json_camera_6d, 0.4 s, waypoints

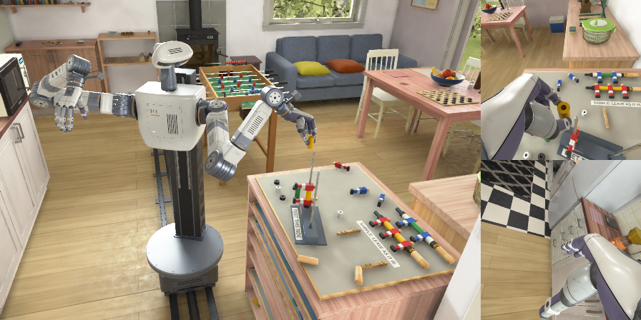R -641 -147 1405, -2 87 49, -18 48 -86, 96, tips 15 -12 123, 21 106 124, 4 106 125, -13 107 122, -28 104 102. L 260 -72 1336, 28 96 6, -80 27 -53, 7, tips 15 -32 125, 15 -63 126, 7 -44 65, -10 -42 57, -21 -41 52. Base. Camera 932, 2 -87 -49
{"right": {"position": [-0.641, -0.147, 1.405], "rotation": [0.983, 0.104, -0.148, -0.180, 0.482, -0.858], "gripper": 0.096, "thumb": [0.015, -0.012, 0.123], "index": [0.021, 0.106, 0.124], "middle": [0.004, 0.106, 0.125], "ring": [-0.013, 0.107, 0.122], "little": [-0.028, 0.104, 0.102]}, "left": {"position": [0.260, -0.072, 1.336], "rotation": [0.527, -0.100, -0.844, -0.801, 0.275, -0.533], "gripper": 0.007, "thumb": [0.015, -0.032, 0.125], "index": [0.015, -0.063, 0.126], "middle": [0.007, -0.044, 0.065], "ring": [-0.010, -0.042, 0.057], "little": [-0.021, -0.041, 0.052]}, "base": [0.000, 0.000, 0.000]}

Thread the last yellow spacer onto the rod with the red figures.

{"right": {"position": [-0.641, -0.147, 1.405], "rotation": [0.983, 0.104, -0.148, -0.180, 0.482, -0.858], "gripper": 0.096, "thumb": [0.015, -0.012, 0.123], "index": [0.021, 0.106, 0.124], "middle": [0.004, 0.106, 0.125], "ring": [-0.013, 0.107, 0.122], "little": [-0.028, 0.104, 0.102]}, "left": {"position": [0.271, -0.056, 1.323], "rotation": [0.511, -0.116, -0.851, -0.806, 0.279, -0.522], "gripper": 0.000, "thumb": [0.016, -0.039, 0.122], "index": [0.016, -0.056, 0.124], "middle": [0.007, -0.044, 0.065], "ring": [-0.010, -0.042, 0.057], "little": [-0.021, -0.041, 0.052]}, "base": [0.000, 0.000, 0.000]}
